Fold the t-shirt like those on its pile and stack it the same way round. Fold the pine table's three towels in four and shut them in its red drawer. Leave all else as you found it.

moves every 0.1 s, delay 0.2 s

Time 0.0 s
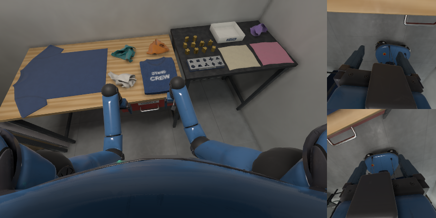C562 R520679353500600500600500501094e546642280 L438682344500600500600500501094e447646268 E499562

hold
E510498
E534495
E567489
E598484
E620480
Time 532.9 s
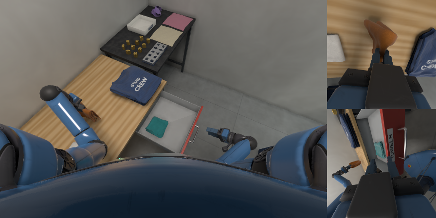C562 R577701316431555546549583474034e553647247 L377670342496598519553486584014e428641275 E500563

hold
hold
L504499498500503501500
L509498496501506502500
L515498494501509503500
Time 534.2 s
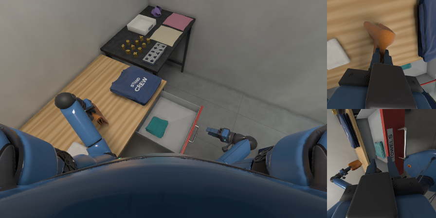C562 R577701316431555546549583474034e553647247 L399668335493596526585492552013e442647260 E500563

L529499494501516504500
L529499495502516505500
L528499496502516505500
L528499496502516504500
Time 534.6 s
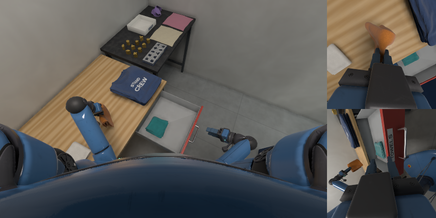C562 R577701316431555546549583474034e553647247 L412668333493595530596498530013e448648251 E500563

L528500496502516504500
L528500496501517504500
L529500497500517503500
L529500498501516503500
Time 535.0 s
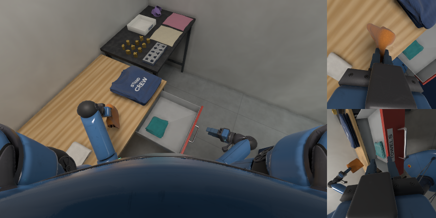C562 R577701316431555546549583474034e553647247 L426668331495594534600505501013e451647243 E500563

L529500498501516503500
L530500499500516503500
L531501500500517503500
L530501501500517503500
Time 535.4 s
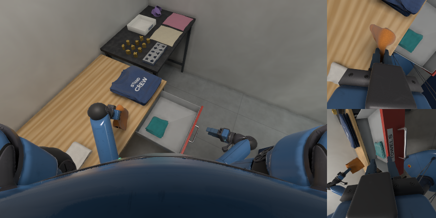C562 R577701316431555546549583474034e553647247 L440668330498594535597511476012e451647238 E500563

L530500502501517503500
L531501503501516503500
L531501504500516503500
L531501505500517503500
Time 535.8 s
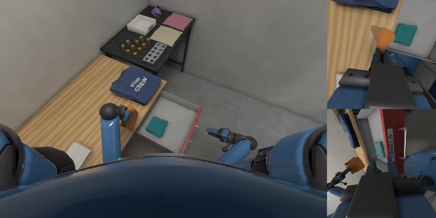C562 R577701316431555546549583474034e553647247 L452669331502593536588516456012e449647237 E500563

L531501505500517503500
L530502506500516503500
L530502507500516503500
L530501508500517503500
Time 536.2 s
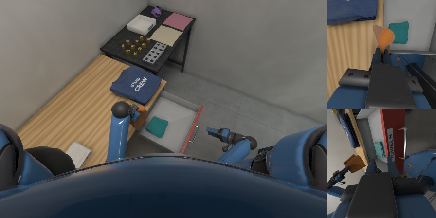C562 R577701316431555546549583474034e553647247 L466669333506594535573520435011e447647241 E500563

L529501508500517503500
L528502510501517503500
L528502511501517503500
L528502512500516503500
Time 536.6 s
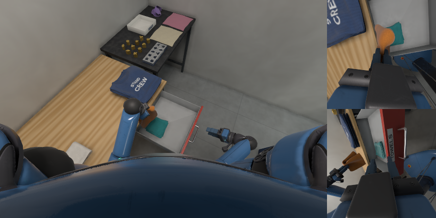C562 R577701316431555546549583474034e553647247 L479670337509594533553524418011e449648249 E500563

L527502513499516504490
L527503515499517504500
L528503516500517504500
L529504518500516504500
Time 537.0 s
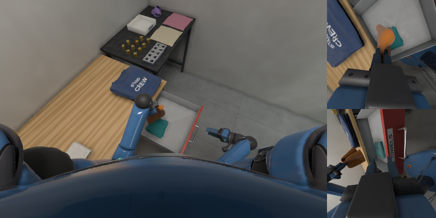C562 R577701316431555546549583474034e553647247 L491672343512595529529525408010e453647259 E500563

L529504520500516505500
L528504521500516505500
L528505522500517504500
L529505523500517504500
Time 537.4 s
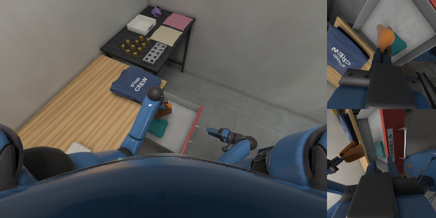C562 R577701316431555546549583474034e553647247 L504674352511596526503526404010e461644271 E500563

L529505525500516504500
L529505526500516504500
L528506527500516504500
L525505525500515504500
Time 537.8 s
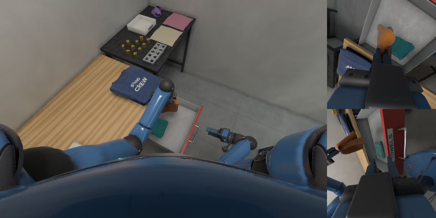C562 R577701316431555546549583474034e553647247 L517677363511597523477525406009e470638283 E500563

L521504522500513504500
L516503517500510503500
L511502512501507501500
L505500506501504500500
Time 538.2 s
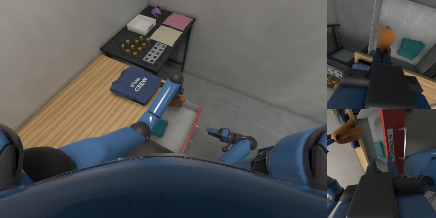C562 R577701316431555546549583474034e553647247 L527679373510598520458522412009e478630294 E500563

hold
hold
hold
hold
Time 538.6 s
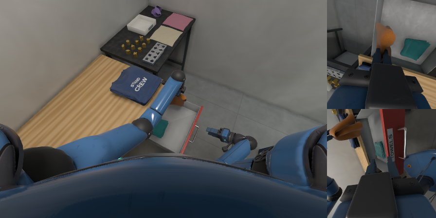C562 R577701316431555546549583474034e553647247 L528679374510597520455523413009e479629296 E500563

L500500500
hold
hold
hold
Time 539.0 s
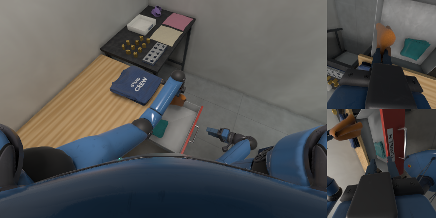C562 R577701316431555546549583474034e553647247 L528679374510597520456523413009e479629296 E500563

hold
hold
hold
hold
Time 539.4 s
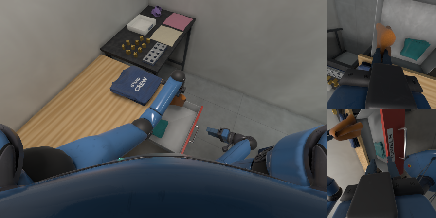C562 R577701316431555546549583474034e553647247 L528679374510597520456523413009e479629296 E500563

hold
hold
hold
hold
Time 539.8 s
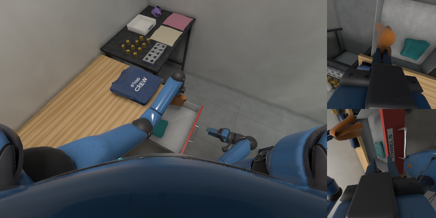C562 R577701316431555546549583474034e553647247 L528679374510597520456523413009e479629296 E500563

hold
hold
hold
hold
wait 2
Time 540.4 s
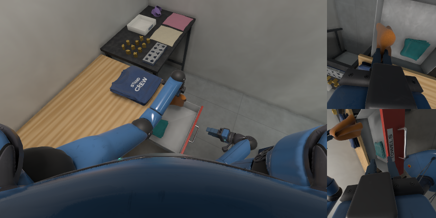C562 R577701316431555546549583474034e553647247 L528679374510597520456523413009e479629296 E500563

hold
R500501500 L500501500
R500506500e499506500 L500506500e500506500
R500513500e499515499 L500513500e500514500
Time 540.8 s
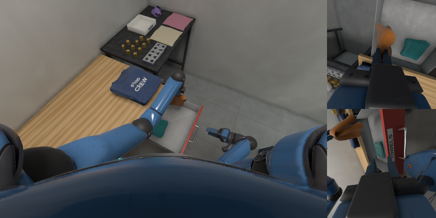C562 R577701316431555546549583474034e553647247 L528680374510597520456523413009e479629296 E500563

R500520500e499520500 L500520499e500520500
R500525500e500521500 L500524500e500521500
R500525500e501521500 L500525500e500521500
R500521500e500520500 L500522500e500520500
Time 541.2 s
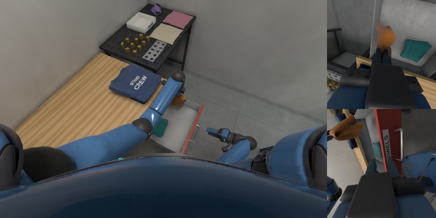C562 R577702316431555546549583474034e553646247 L528681374510597520456523413009e479628296 E500563

R500519500e500520500 L500519499e500519500
R500519499e499520500 L500519499e500519500
R500519499e499520500 L500519500e500519500
R500519500e499520500 L499519500e500519501
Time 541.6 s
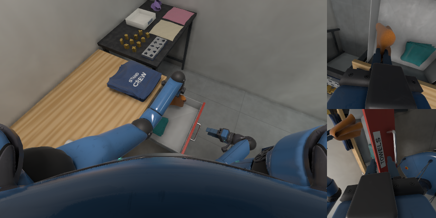C562 R577702316431555546549583474034e554647247 L528681374510597520456523413009e479629296 E500563

R500515500e499520499 L499515500e500519501
R500508500e498515499 L500508500e501515501
hold
hold
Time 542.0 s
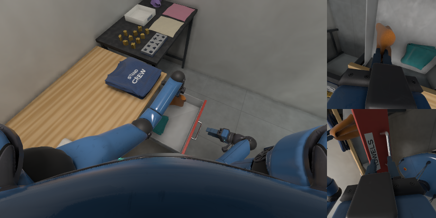C562 R577700316431555546549583474034e553647247 L528679374510597520456523413009e479629296 E500563

hold
hold
hold
hold
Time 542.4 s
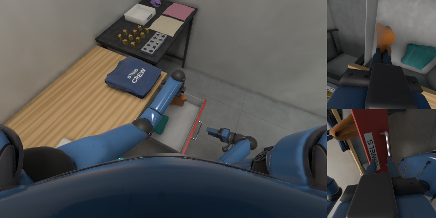C562 R577700316431555546549583474034e553647247 L528679375510597520456523413009e479629296 E500563

hold
hold
hold
hold
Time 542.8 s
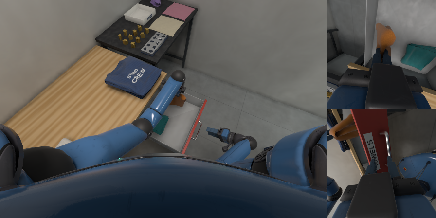C562 R577701316431555546549583474034e553647247 L528679374510597520456523413009e479629296 E500563

hold
hold
hold
hold
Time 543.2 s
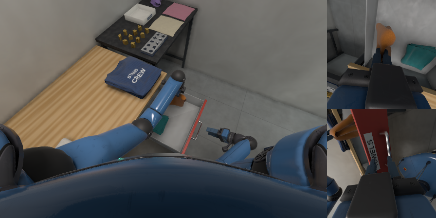C562 R577701316431555546549583474034e553647247 L528679374510597520456523413009e479629296 E500563

hold
hold
L502501503
L503504507499501501500
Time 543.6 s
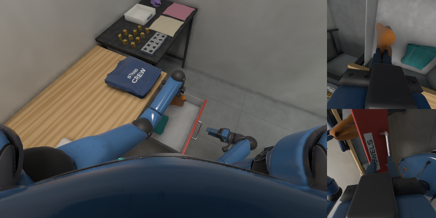C562 R577701316431555546549583474034e553647247 L528679374510597520456523413009e479629296 E500563

L505507511
L506510512499500501500
L505513511
L504514509499500500500
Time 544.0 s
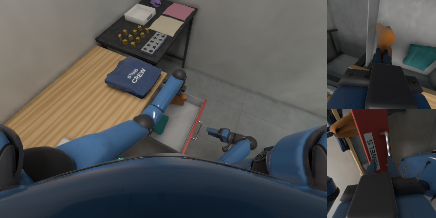C562 R577701316431555546549583474034e553647247 L530683379509598518455521413009e482624301 E500563

L502514504
L500514499499501501500
L497515494
L495515489
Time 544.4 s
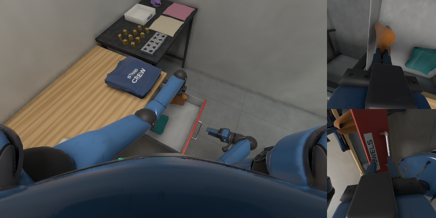C562 R577701316431555546549583474034e553647247 L531689381509598517455519413009e484621304 E500563

L493515486
L493514486501500500500
L493514487501500499500
L493513487501500499500
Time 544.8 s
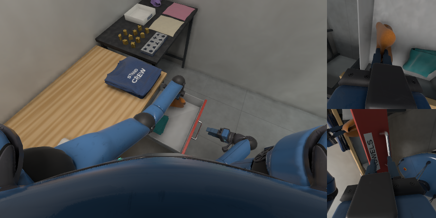C562 R577701316431555546549583474034e553647247 L529696376508598518455519413009e481626299 E500563

L494512488
L495510489501501500500
L496507492
L497504495
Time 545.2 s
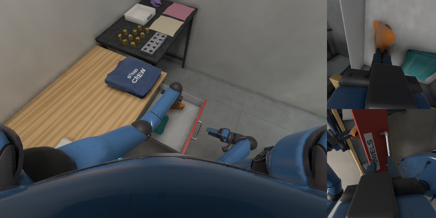C562 R577701316431555546549583474034e553647247 L526702370509598519455521413009e477631293 E500563

L498502497501500500500
hold
hold
hold
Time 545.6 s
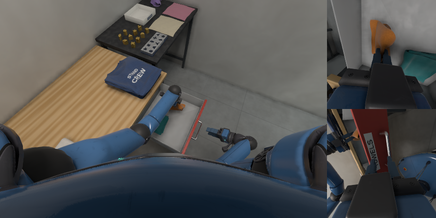C562 R577701316431555546549583474034e553647247 L525703369510597520456522413009e476633291 E500563

hold
L499502498
L498504496
L497507493501501499500
L496509491
L495512491501500499500
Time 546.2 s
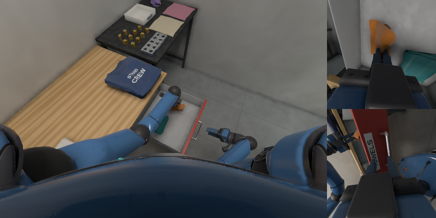C562 R577701316431555546549583474034e553647247 L524704368510597520456522413009e475634289 E500563

L495514491501500499500
L495515490502501499500
L496515491
L496516492
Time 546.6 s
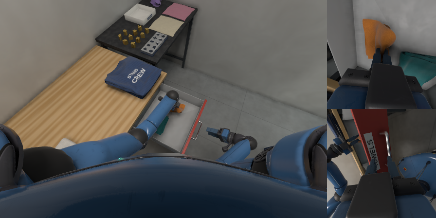C562 R577701316431555546549583474034e553647247 L522710363512597522456524414009e472637285 E500563

L497516493
L497515494
L498513495
L498511496
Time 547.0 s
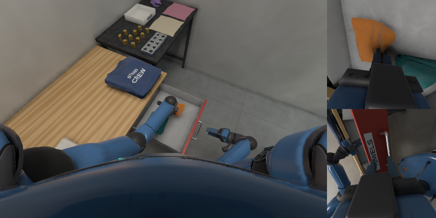C562 R577701316431555546549583474034e553647247 L521718360512597523456526414009e471638283 E500563

L499508497500500500500
L499505498
hold
hold
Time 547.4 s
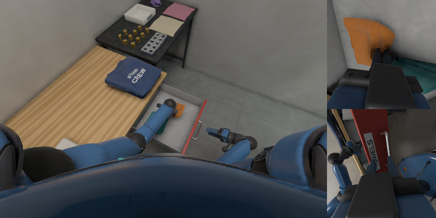C562 R577701316431555546549583474034e553647247 L520721359512597523456526414010e471639283 E500563

L499500498500500500500
L499498497501500499500
L499497495503500499500
L499495494505500498500
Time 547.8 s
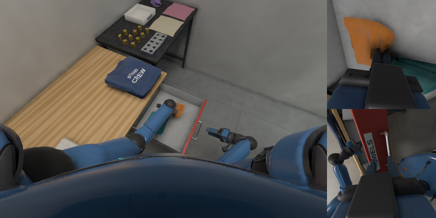C562 R577701316431555546549583474034e553647247 L520720358513596524456527414010e470639281 E500563

L499496493506500497500
L499497493506500497500
L499499493506500497500
L500500494506500497500
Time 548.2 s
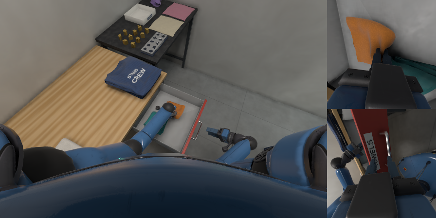C562 R577701316431555546549583474034e553647247 L519719355516594531458535417009e466643274 E500563

L500500495505500498500
L500501496504500498500
L500501498
L500500499
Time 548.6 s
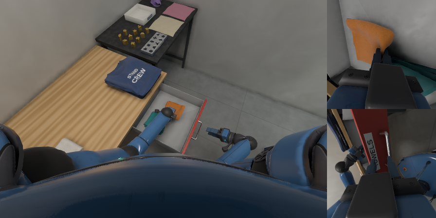C562 R577701316431555546549583474034e553647247 L519719353519590538459543419009e463645268 E500563

hold
hold
L501499501500500500515
L501498502500500500522
L501498503
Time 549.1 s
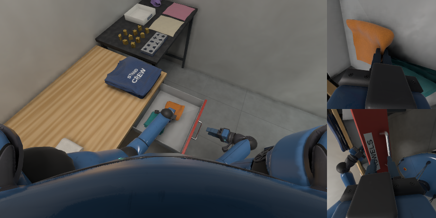C562 R577701316431555546549583474034e553647247 L519719353520590538459543419009e463645268 E500563

L501499503501500500524
L500498501
L499496498
L498492496
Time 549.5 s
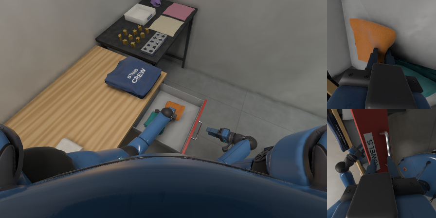C562 R577701316431555546549583474034e553647247 L520718354519590539459543420033e463644269 E500563

L498489495
L497485494
L496481493499500500500
L497478494496500502503
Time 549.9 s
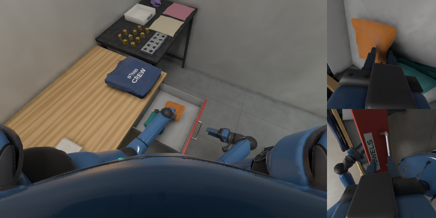C562 R577701316431555546549583474034e553647247 L519714352519590539459544420033e461645266 E500563

L498476497493500503507
L502475503491500504500
L505474508490500506508
L506478511490500506500
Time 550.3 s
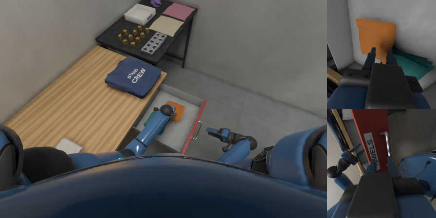C562 R577700316431555546549583474034e553647247 L518703351516594531458534416037e462645268 E500563

L506483512491500504500
L503490508495500502500
hold
hold
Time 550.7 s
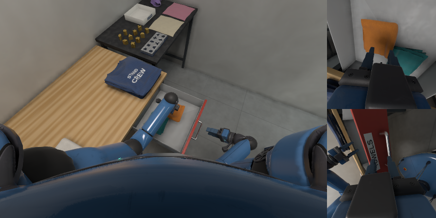C562 R577701316431555546549583474034e553647247 L520695355510598520456522413041e469641278 E500563

hold
hold
R500496500e500496500 L501496500e501495501
R500488500e500489500 L501488500e501488501
